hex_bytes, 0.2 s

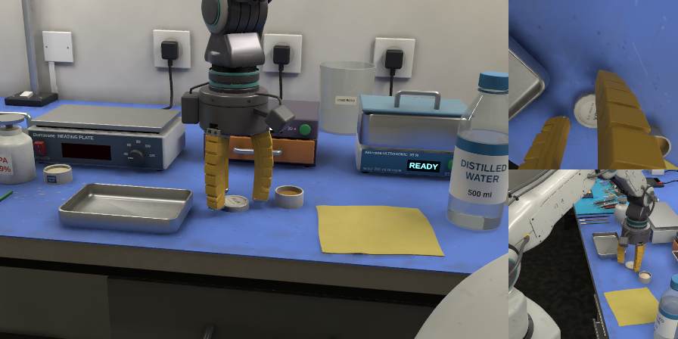R -22 286 715, 0 100 0, 53 0 85, 51. Camera 300, 1 33 95, 100 -2 0

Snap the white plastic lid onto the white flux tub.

7FF80783E800800800813
